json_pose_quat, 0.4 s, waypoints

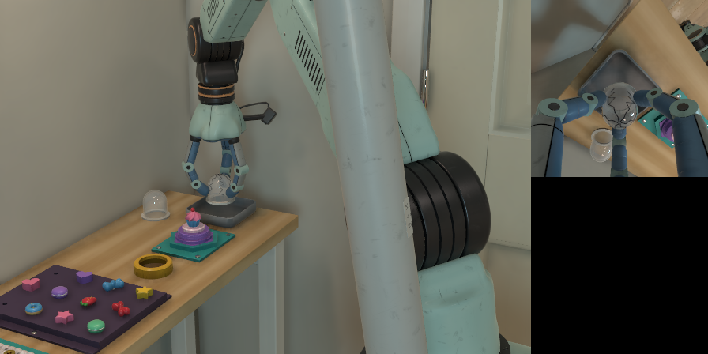R 427 -363 55, -1 0 -100, -24 97 0, 36, tips 0 -26 146, 23 14 146, -22 12 146. Base. Camera -307 842 581, 44 -83 -34, -88 -47 -1
{"arm": {"position": [0.427, -0.363, 0.055], "rotation": [0.003, 0.120, -0.993, 0.000], "gripper": 0.036, "thumb": [0.000, -0.026, 0.146], "index": [0.023, 0.014, 0.146], "middle": [-0.022, 0.012, 0.146]}, "base": [0.000, 0.000, 0.000]}

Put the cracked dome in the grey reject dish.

{"arm": {"position": [0.427, -0.363, 0.051], "rotation": [0.002, 0.119, -0.993, 0.002], "gripper": 0.022, "thumb": [0.000, -0.016, 0.143], "index": [0.010, 0.006, 0.141], "middle": [-0.008, 0.005, 0.140]}}
